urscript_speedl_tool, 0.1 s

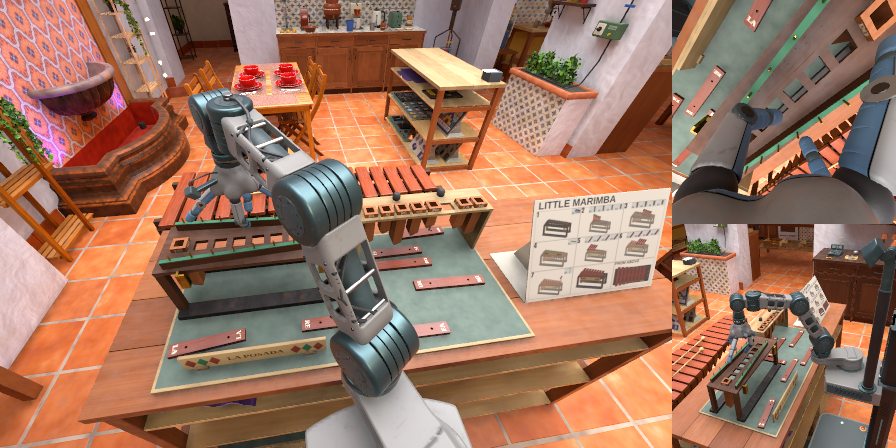R -220 456 511, 0 100 0, -14 -1 99, 42, tips 0 -16 157, 126 0 136, 0 45 158, -126 0 136. Base. Head -8 43. Camera 725, 0 68 73, 100 0 0

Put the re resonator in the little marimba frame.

speedl(in_tool([-0.234, 0.023, 0.000, 0.00, 0.00, 0.00]), a=5)
rq_move(188)
set_thumb([0.000, 0.000, 0.000])
set_index([0.000, 0.000, 0.000])
set_middle([0.000, 0.000, 0.000])
set_ring([0.000, 0.000, 0.000])
set_base([0.000, 0.000, 0.00])
set_head([0.00, 0.00])
